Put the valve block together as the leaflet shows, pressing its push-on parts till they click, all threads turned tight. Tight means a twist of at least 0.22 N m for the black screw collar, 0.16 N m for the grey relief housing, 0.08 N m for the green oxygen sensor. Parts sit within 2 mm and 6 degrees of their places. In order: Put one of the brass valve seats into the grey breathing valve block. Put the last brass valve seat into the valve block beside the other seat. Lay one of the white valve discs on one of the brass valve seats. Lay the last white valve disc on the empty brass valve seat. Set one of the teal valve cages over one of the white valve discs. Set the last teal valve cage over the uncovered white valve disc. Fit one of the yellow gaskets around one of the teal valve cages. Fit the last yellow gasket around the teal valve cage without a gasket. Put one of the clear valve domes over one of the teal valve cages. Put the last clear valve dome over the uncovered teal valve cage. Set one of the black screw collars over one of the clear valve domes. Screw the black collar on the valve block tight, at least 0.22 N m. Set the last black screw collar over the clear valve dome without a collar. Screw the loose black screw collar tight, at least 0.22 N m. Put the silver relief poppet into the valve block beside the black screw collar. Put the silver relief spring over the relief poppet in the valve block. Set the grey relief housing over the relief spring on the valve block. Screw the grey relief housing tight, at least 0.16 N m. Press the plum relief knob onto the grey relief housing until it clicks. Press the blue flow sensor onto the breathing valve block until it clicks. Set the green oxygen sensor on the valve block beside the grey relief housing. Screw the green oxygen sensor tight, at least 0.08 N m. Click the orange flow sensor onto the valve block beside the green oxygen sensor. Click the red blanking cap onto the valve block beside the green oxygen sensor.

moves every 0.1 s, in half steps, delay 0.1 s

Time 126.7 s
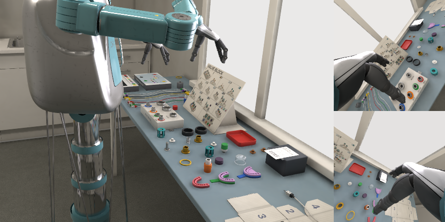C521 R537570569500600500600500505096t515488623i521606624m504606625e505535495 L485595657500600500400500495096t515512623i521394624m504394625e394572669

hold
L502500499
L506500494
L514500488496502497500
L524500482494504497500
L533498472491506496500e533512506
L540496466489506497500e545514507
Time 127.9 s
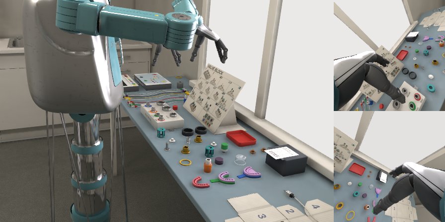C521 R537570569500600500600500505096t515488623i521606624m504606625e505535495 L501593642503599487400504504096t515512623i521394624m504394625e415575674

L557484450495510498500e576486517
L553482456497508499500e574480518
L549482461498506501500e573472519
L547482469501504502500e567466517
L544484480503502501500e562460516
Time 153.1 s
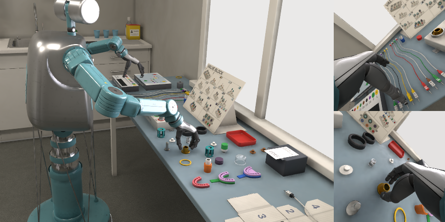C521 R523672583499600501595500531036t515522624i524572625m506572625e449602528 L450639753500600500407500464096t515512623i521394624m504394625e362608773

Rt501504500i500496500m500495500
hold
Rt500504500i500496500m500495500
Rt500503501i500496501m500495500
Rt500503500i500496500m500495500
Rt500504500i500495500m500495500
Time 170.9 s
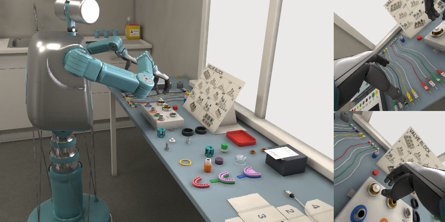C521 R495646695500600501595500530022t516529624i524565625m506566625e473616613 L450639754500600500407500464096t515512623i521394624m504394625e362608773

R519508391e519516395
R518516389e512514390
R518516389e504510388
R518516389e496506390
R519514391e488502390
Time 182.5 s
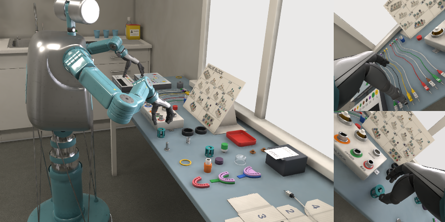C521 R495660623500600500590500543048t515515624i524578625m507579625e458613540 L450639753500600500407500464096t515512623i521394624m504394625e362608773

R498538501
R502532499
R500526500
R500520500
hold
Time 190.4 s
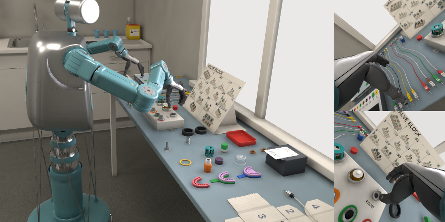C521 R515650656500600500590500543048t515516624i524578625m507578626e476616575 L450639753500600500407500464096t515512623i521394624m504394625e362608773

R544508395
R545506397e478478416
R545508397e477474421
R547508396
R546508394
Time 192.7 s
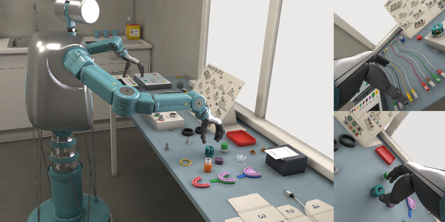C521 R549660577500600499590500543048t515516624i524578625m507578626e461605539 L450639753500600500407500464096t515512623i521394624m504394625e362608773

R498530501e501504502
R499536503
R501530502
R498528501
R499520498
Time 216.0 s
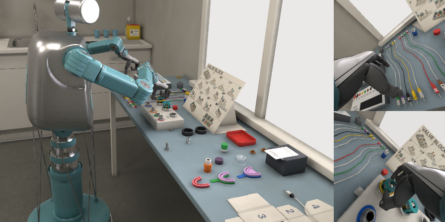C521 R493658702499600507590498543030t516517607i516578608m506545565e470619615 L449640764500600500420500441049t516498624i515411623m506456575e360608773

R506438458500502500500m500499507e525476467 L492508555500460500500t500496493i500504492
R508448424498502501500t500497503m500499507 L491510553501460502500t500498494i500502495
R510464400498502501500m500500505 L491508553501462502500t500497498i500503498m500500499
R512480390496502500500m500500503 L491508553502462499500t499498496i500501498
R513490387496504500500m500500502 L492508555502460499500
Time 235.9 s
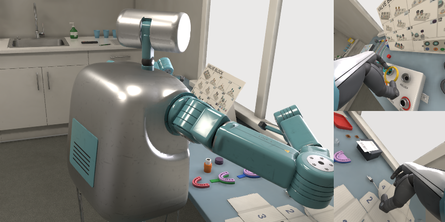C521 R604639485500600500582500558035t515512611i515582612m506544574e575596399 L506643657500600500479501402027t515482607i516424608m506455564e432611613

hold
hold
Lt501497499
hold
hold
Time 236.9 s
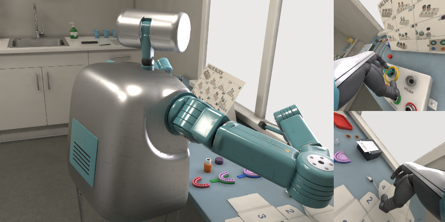C521 R603639486500600500582500558035t515512611i515582612m506544574e575596399 L504647668500600500479500402027t517482607i516424608m506455564e434612613

L486530572
L490530552
L495528528
L499518510
L499508503
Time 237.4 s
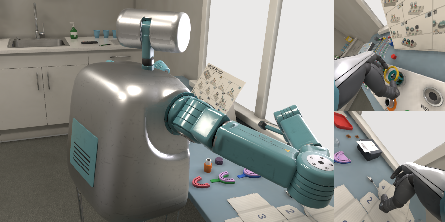C521 R603639486500600500582500558035t515512611i515582612m506544574e575596399 L502654681500600499479499402027t517482607i516424608m506455564e439613613

hold
hold
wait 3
L497502502
L494506501
L494510501
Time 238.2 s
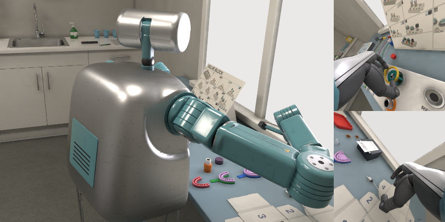C521 R603639486500600500582500558035t515512611i515582612m506544574e575596399 L501655682500600500479500402027t517482607i516424608m506455564e438613613

L498512501
L500514500
L502518499
L500518500
L500518500
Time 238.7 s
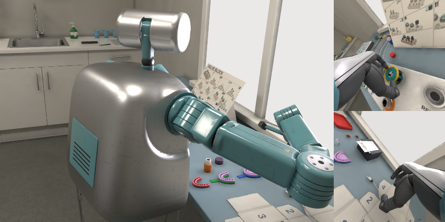C521 R603639486500600500582500558035t515512611i515582612m506544574e575596399 L501659682500600500479500402027t517482607i516424608m506455564e438615613

L500514500
L500512500
hold
Lt499496499
hold
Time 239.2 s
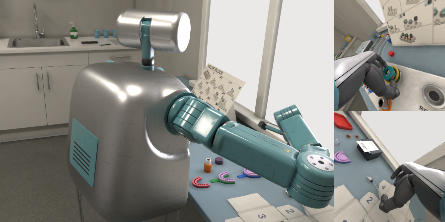C521 R603639486500600500582500558035t515512611i515582612m506544574e575596399 L501661682500600500479500402027t517482607i516424608m506455564e438615612

hold
Lt500498499i500502499
Lt501500500i500501500
Lt500501500i500499500
Lt500502500i500498500
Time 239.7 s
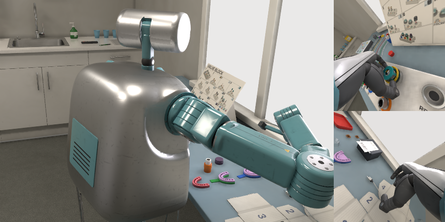C521 R603639486500600500582500558035t515512611i515582612m506544574e575596399 L501661682500600500479500402028t516482607i516424608m506455564e438615612

Lt500503501i500497501
Lt499505504i499495504m500501505
Lm500501507
Li499498503m500501507
L500494500m500500505
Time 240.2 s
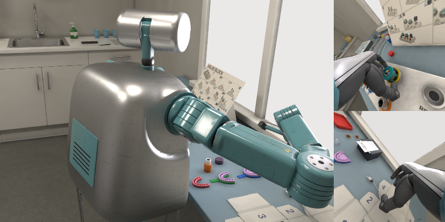C521 R603639486500600500582500558035t515512611i515582612m506544574e575596399 L501661682500600500479500402035t515487610i515418611m506456569e438615612

L500482500m500500504
L502464499
L503446494
L516440475500504500500
L534446446500510500500
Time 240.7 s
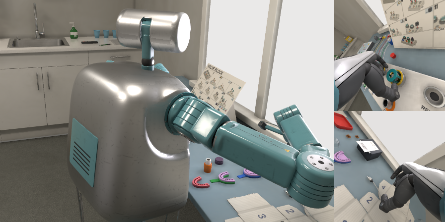C521 R603639486500600500582500558035t515512611i515582612m506544574e575596399 L502653681500600500479500402035t515488611i515419612m506457574e437613613

L553464422500512500500e501496502
L559484409498514501500
L564496405498516501500
L563502403498516501500
L564502405500514500500
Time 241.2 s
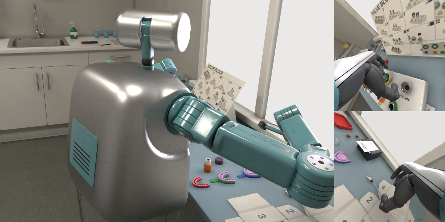C521 R603639486500600500582500558035t515512611i515582612m506544574e575596399 L516646659500600500467500406035t515488611i515419612m506457574e440615613

L564502405500514500500
L564500405500514500500
L564500405498516501500
L564500405498516501500e553516489
L564502405500514500500e557516487
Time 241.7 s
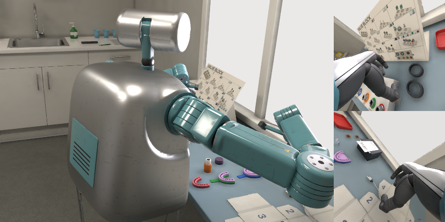C521 R603639486500600500582500558035t515512611i515582612m506544574e575596399 L532647634499600500455500411035t515488611i515419612m506457574e452621610

L563502403500514500500e561518482
L563502403497514499500e565518477
L564500405497516499500
L564500405500516500500
L564500405500514500500
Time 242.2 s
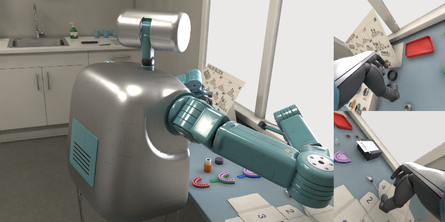C521 R603639486500600500582500558035t515512611i515582612m506544574e575596399 L548647609500600500443500418035t515488611i515419612m506457574e469625604

L564502405500514500500
L564502405500514500500
L563500403500516500500e568498457
L563500403500516500500e567494456
L562500406499514498500e565490452
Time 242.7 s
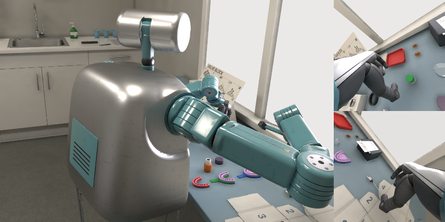C521 R603639486500600500582500558035t515512611i515582612m506544574e575596399 L565647584499600500433500426035t515488611i515419612m506457574e488625592

L561502408499514498500e560478460
L556506416500514500500e555476462
L543512434500512500500e539488464
L527520458499508498500e519502473
L513520479499504498500
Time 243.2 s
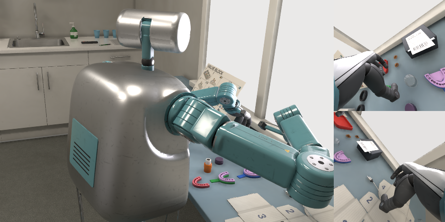C521 R604639486500600500582500558035t515512611i515582612m506544574e575596399 L579649563499600501425500434035t515488611i515419612m506457574e500622582

L505512493
hold
hold
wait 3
Lt500502503i501497504m500500504
Lt503508510i502489511m499496522
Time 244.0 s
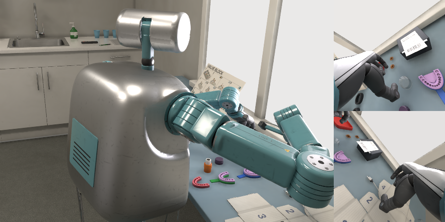C521 R603639486500600500582500558035t515512611i515582612m506544574e575596399 L580651561500600500424500435035t515488611i515419612m506457574e500622582

Lt502516512i503481512m498475542
Lt499520509i505480507m500451544
Lt499516503i506491502m501442528
Lt499508500i506496500m502462509
Lt499504499m501479501
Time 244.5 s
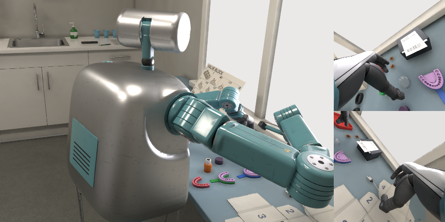C521 R603639486500600500582500558035t515512611i515582612m506544574e575596399 L580651561500600500424500435094t516510624i521396625m506406625e500622582

hold
hold
L498520501t500494501i500502500m500503500
L499538503t500488502i500507501m500510500
L499544503t500488501i500512501m500512500
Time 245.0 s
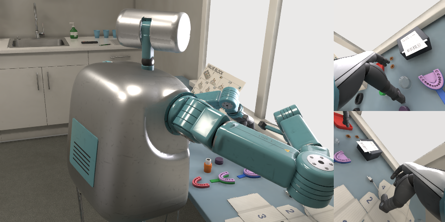C521 R603639486500600500582500558035t515512611i515582612m506544574e575596399 L579654562500600500424500435096t515509624i524396625m506395625e499624581

L499534503t500487500i500513500m500512500
L499520503t500489500i500512500m500512500
Lt500490500i500511500m500512500
Lt500495500i500502500m500503500
Li500501500m500501500
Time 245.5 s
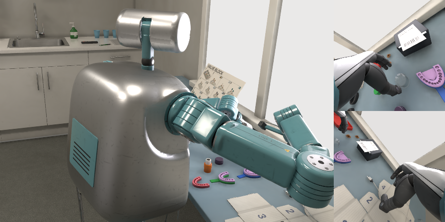C521 R603639486500600500582500558035t515512611i515582612m506544574e575596399 L579660562500600500424500435062t515491625i524415625m506415625e498626581

Li500501500m500501500
Lt500496500i500504500m500504500
Lt500499500i500502500m500502500
Lt500498500
Lt500501500i500501500m500501500
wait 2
L501522497497502499500
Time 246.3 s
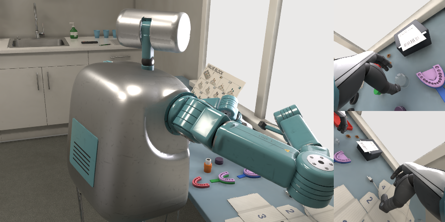C521 R603639486500600500582500558035t515512611i515582612m506544574e575596399 L579659562500600500424500435057t515489624i524418625m506417625e498626581

L501544497
L500556500500500500500
L501552502
L500540500
L500526500
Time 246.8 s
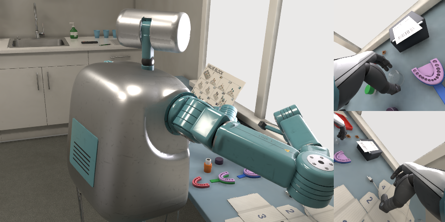C521 R603639486500600500582500558035t515512611i515582612m506544574e575596399 L580671562500600500424500435057t515489624i524418625m506417625e495630579

L500514500
hold
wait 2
Lt500495500i500505500m500505500
hold
Li500505500m500505500
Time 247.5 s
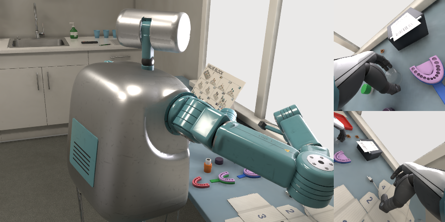C521 R603639486500600500582500558035t515512611i515582612m506544574e575596399 L580673562500600500424500435053t515487624i524420625m506420625e495631579

Lt500496500i500505500m500505500
Lt500496500i500505500m500505500
Lt500496500i500505500m500505500
Lt500496500i500505500m500505500
Lt500501500i500501500m500502500
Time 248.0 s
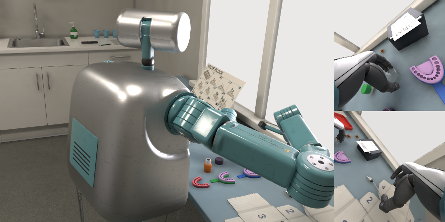C521 R603639486500600500582500558035t515512611i515582612m506544574e575596399 L580673562500600500424500435040t515482625i524427626m506427626e495631579

Lt500496499i500501499m500501499
Lt500491498i500503499m500502498
Lt501488498i500504499m500504498
hold
Li499506499m500506499
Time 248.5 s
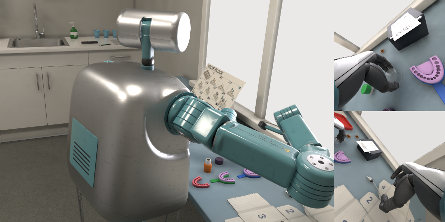C521 R603639486500600500582500558035t515512611i515582612m506544574e575596399 L580673562500600500424500435038t515481624i524427625m506427625e495631579

hold
hold
L500486500e504492507
L500470500e506486510
L498448501e510480513
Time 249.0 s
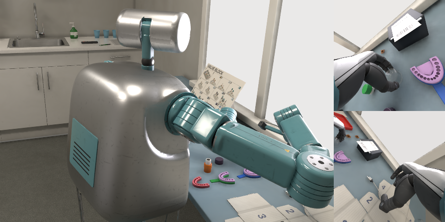C521 R603639486500600500582500558035t515512611i515582612m506544574e575596399 L580670562500600500424500435038t516481624i524428625m506428625e495630580

L497430506
L482420526
L468422553
L451446576
L442470590
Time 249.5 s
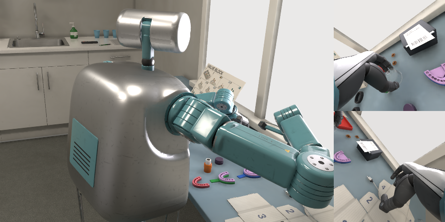C521 R603639486500600500582500558035t515512611i515582612m506544574e575596399 L573652572501600500424500435038t516481624i524428625m506428625e492625589

L436486595e425492567
L436490598e421488563
L436492598e417488556
L436494598e417486549
L437494597
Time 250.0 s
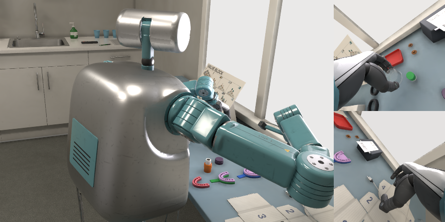C521 R603639486500600500582500558035t515512611i515582612m506544574e575596399 L557649597500600500424500435038t516481624i524428625m506428625e471622605

L437494597
L436492598
L436492598
L436492598
L437492597
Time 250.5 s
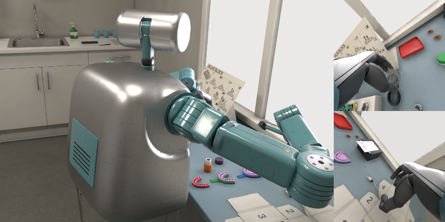C521 R603639486500600500582500558035t515512611i515582612m506544574e575596399 L540648622500600499424500435038t516481624i524428625m506428625e450616612

L437492597
L435492596e438462512
L436492598
L436492598
L437494597
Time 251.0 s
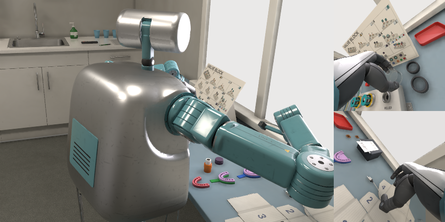C521 R603639486500600500582500558035t515512611i515582612m506544574e575596399 L524645648500600499424500435038t516481624i524428625m506428625e435608615

L436494598
L436492598
L436492595
L441494591
L448500579
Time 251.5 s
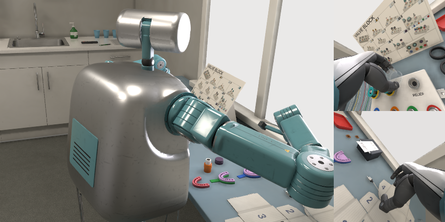C521 R603639486500600500582500558035t515512611i515582612m506544574e575596399 L507644673500600499424500435038t516481624i524428625m506428625e431604615

L463512557
L477520533
L492516514
hold
hold
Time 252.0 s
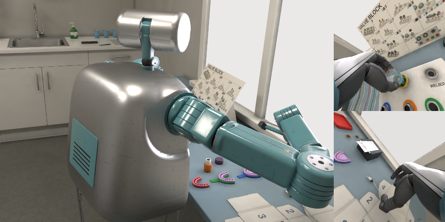C521 R603639486500600500582500558035t515512611i515582612m506544574e575596399 L502647681500600499424500435038t516481624i524428625m506428625e433604616

L500500500
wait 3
L500502500
L500506500
L500514500
L499518498
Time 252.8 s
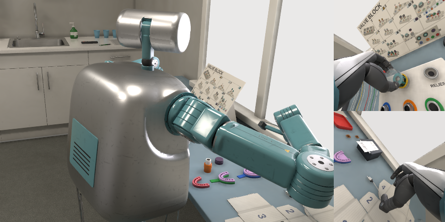C521 R603639486500600500582500558035t515512611i515582612m506544574e575596399 L502648682500600500424500435038t516481624i524428625m506428625e433605615

L499522498
L500522500
L500522500
L498520501
L498516501
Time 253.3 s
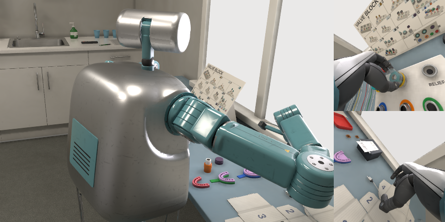C521 R603639486500600500582500558035t515512611i515582612m506544574e575596399 L502653681500600500424500435038t516481624i524428625m506428625e433607615

L500512500
hold
hold
hold
Rt500499501i500501502m500500501
Rt501496506i501506508m500501512
